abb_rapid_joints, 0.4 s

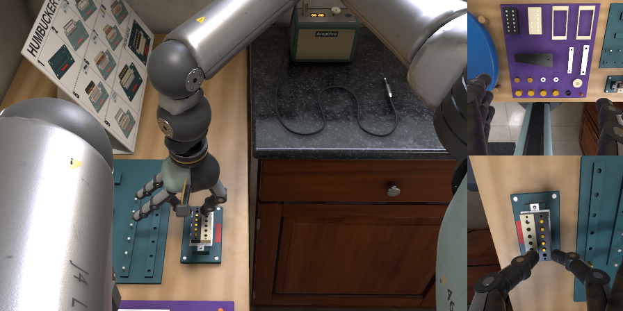R joints 101 65 -115 118 -75 -4 137, 431 -346 56, 0 -2 -100, 100 9 0, 14, tips 0 -17 145, 23 99 132, 0 15 146, -23 100 132. L joints 130 4 -116 97 -62 37 -86, 485 -28 256, 0 0 -100, 0 -100 0, 126, tips 0 76 145, 23 -74 147, 0 -74 147, -23 -74 147. Torso joints 717. Base. Camera 311 150 769, 7 -66 -75, -100 -10 0
T_ROB_R: MoveAbsJ [101.0,64.6,-115.2,118.2,-75.3,-3.8,136.9], vmax, fine, tool0;
T_ROB_R: g_MoveTo 13.9;
T_ROB_R: Set_thumb [0.0,-16.8,145.2];
T_ROB_R: Set_index [23.0,99.2,132.3];
T_ROB_R: Set_middle [0.0,14.8,146.4];
T_ROB_R: Set_ring [-23.0,99.9,131.6];
T_ROB_L: MoveAbsJ [130.2,3.7,-116.1,97.4,-61.8,36.8,-86.4], vmax, fine, tool0;
T_ROB_L: g_MoveTo 126.1;
T_ROB_L: Set_thumb [0.0,75.7,144.9];
T_ROB_L: Set_index [23.0,-74.1,146.5];
T_ROB_L: Set_middle [0.0,-74.1,146.5];
T_ROB_L: Set_ring [-23.0,-74.1,146.5];
Set_torso [717.1];
Set_base [0.0,0.0,0.0];

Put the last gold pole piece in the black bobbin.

T_ROB_R: MoveAbsJ [101.0,64.0,-114.1,111.1,-74.6,-1.8,130.7], vmax, fine, tool0;
T_ROB_R: g_MoveTo 14.3;
T_ROB_R: Set_index [23.0,102.4,129.0];
T_ROB_R: Set_middle [0.0,14.9,146.4];
T_ROB_R: Set_ring [-23.0,103.5,128.1];
T_ROB_L: MoveAbsJ [130.2,3.7,-116.1,97.3,-61.8,36.8,-86.4], vmax, fine, tool0;
Set_base [-0.1,0.1,0.0];
